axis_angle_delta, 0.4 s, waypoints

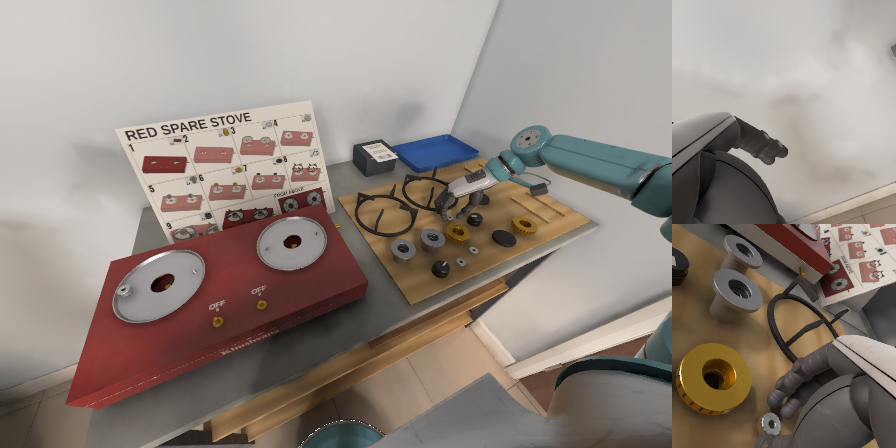R 470 -500 851, 0 0 -100, 49 87 -1, 25, tips 15 27 124, 24 67 126, 6 67 125. L 543 513 1007, 0 0 -100, -95 -31 0, 96, tips 15 12 123, 24 -102 126, 6 -107 125. Base. Head -23 46. Camera 179 -31 1275, 64 -27 -72, -39 -92 0

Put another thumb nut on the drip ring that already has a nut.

right position: 0.0 0.0 -0.6; rotation: -0.25 -0.96 -0.09 0.1; gripper: 2.5; thumb: 0.0 0.0 0.0; index: 0.0 0.0 0.0; middle: 0.0 0.0 0.0
left position: 0.0 0.0 0.0; thumb: 0.0 0.0 0.0; index: 0.0 -0.4 -0.2; middle: 0.0 0.0 0.0
base: 0.0 0.0 0.0
head: 0.1 0.0
